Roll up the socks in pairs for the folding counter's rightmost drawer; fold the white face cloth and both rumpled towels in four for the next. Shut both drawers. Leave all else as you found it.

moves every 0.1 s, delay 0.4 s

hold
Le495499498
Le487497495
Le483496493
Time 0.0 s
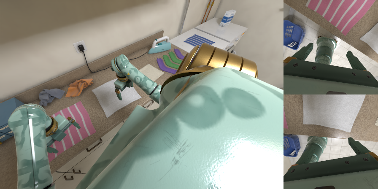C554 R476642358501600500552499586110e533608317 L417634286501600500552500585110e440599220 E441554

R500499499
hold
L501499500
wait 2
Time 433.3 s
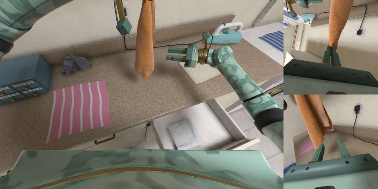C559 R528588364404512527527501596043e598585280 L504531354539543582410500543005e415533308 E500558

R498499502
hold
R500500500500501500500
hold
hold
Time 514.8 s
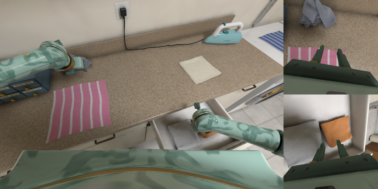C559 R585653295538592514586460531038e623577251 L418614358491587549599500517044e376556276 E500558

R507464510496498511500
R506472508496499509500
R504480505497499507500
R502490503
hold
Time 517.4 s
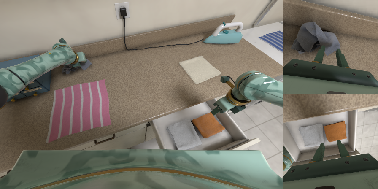C559 R591625303508600503592491539041e634555248 L404626389484577562597500525037e392565288 E500558

L499501501501500500500
L499503503
L499505506
L499506508
L499508509
L499509509
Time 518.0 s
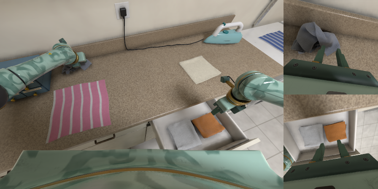C559 R591625303508600503592491539041e634555248 L404627390484577562597500525037e392566289 E500558

L499511506
L500512503
L500512501
L500511500
L499510499
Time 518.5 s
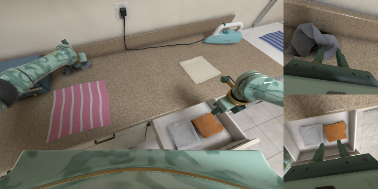C559 R591625303508600503592491539041e634555248 L403631394484577562597500525037e398568292 E500558

L500507500
L500504500500500501497
hold
hold
hold
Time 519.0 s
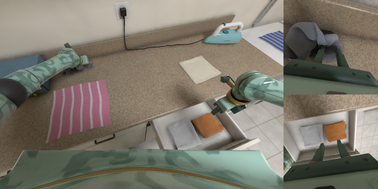C559 R591625303508600503592491539041e634555248 L403637395484576562597500525037e402570293 E500558

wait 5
L500501500
L500502500
hold
L500501500500500499495
L500501500
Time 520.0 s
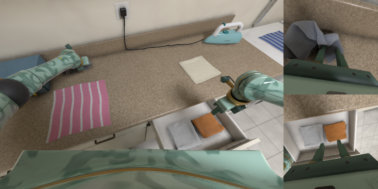C559 R591625303508600503592491539041e634555248 L403638395483576562597501525034e402570293 E500558

L500502499
hold
hold
L499502500
hold
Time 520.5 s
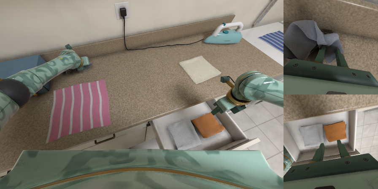C559 R591625303508600504592491539041e634555249 L403638395483576563597500525034e402570293 E500558

hold
L500502500500500500495
hold
hold
hold
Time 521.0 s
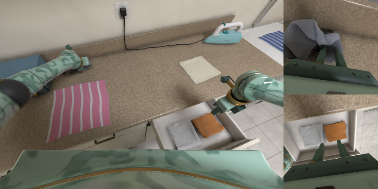C559 R591625303508600504592491539041e634555249 L403638395483576563597500525029e402570293 E500558

L500502500500500500495
hold
hold
hold
L500503500499500500494
hold
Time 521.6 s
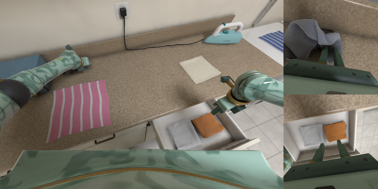C559 R591625303508600504592491539041e634555249 L403639395483576563597500526019e402571293 E500558

L499502500
hold
L499502500500500500496
hold
hold
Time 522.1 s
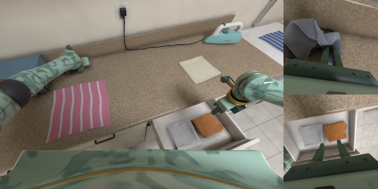C559 R591625303508600504592491539041e634555249 L403639395483576563597500526013e402571294 E500558

hold
L499502500500500500497
hold
L499502499499500500506
hold
L499502500500500500495
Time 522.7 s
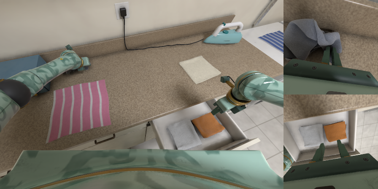C559 R591625303508600504592491539041e634555249 L403639395483576563597500525002e402571294 E500558

hold
hold
hold
hold
hold
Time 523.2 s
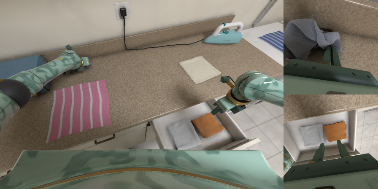C559 R591625303508600504592491539041e634555249 L403639395484576563597500525005e402571293 E500558

L499503500
hold
L499502500
L499502500499500500500
hold
hold
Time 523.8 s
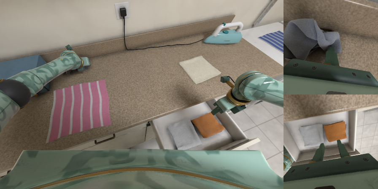C559 R591625303508600504592491539041e634555249 L403639395484576563597500525000e402571294 E500558

L500499499
L500496498
L500491497
L501487496499499500519
L502486495
L502488494500500500536
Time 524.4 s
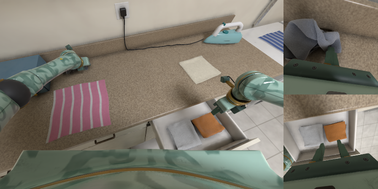C559 R591625303508600503592491539041e634555248 L404638394484576563597500525000e401570293 E500558

L502491494
L501492494500500500517
L502493494
L502493494500500500509
L502495496
